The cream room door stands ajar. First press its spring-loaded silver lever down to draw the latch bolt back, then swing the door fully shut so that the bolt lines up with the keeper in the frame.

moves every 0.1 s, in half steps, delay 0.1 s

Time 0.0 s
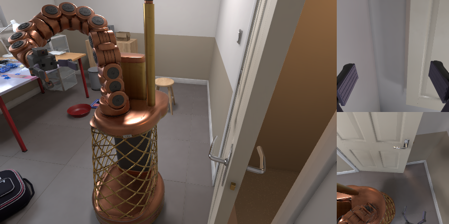C531 R418551390583507445555502583096e372522478

hold
R508502498499498504500
R518506497499494511500
R531514493498490520500
R545520490498486528500
R555522488497482532500
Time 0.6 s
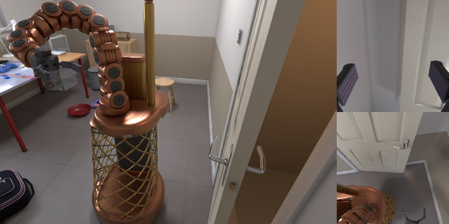C531 R423553388585515449550508586096e374520475

R557522489495482533500
R557524487493480531500
R559524488492480530500
R563524487490478528500
R568524490487478527500
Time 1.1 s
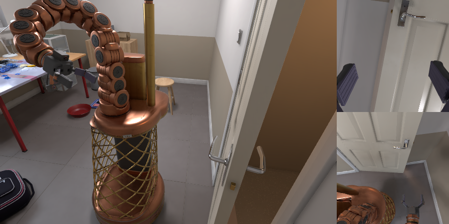C531 R438559385585538464529524593096e383511463

R571526487487476525500
R574528488484476524500
R578528487483474520500
R582528488482474518500
R584530487480474517500
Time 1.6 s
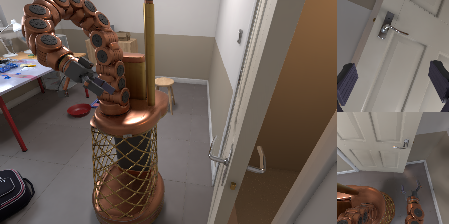C531 R457566381582552477500540591096e392507449

R587530490479474513500
R587530490478472511500
R589530492478472509500
R591532489475474508500
R591534491475474506500
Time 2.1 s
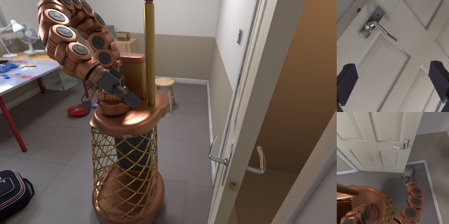C531 R483575378580558488470557576096e405509430

R592534493474472504500
R593534495474472504500
R593538495474474504500
R593538495473476502500
R593538497473476500500
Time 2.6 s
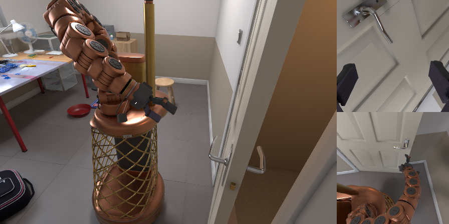C531 R505583376580560495451569554096e416513416

R593540497473476500500
R590544500473476502500
R586544501473478500500
R570536502477482499500
R548528500485488500500
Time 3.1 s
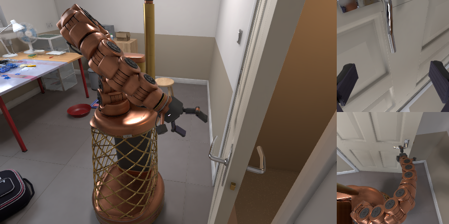C531 R529594376580560499442578523096e433522403

R524516497492494500500
R508506498
hold
hold
hold
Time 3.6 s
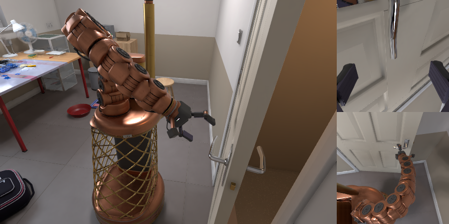C531 R534597376580560499441579517096e439526400

hold
R515512500499500498460
R531526499499500498460
R544536499500500500460
R548538500498500501460
R546536499498502501460
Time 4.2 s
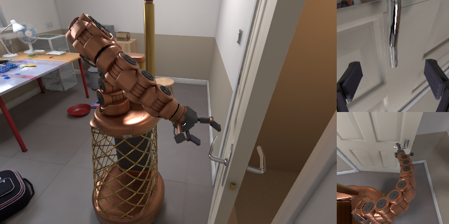C531 R541602376580560499441579517082e444530398

R537530499500502500460
R526520503500500500460
R515512502500500500460
R507506502500500500460
R502502499500500500460
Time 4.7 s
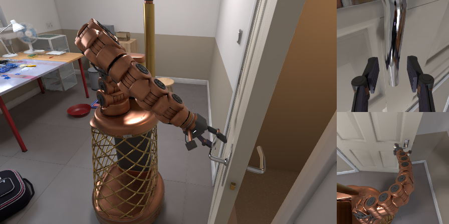C531 R549608375580560499441579517036e452535395

hold
R498500501
hold
hold
R500506500492500502500
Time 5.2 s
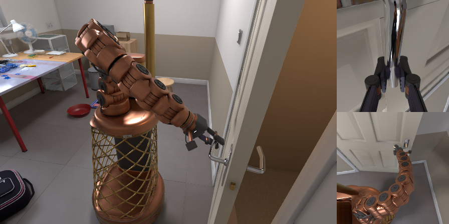C531 R549608375580560499441579516015e452535395

R499514498483500505500
R499524496474500510500
R498530494467500514500
R498532492463500515500
R497530490463498515500
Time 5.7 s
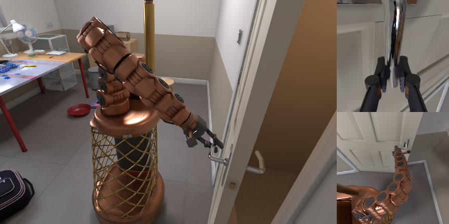C531 R548613375575564485435576501015e455535397

R497530489463498515500
R495530485461498516500
R495530483461498516500
R494528481463498515500
R497522482469498514500
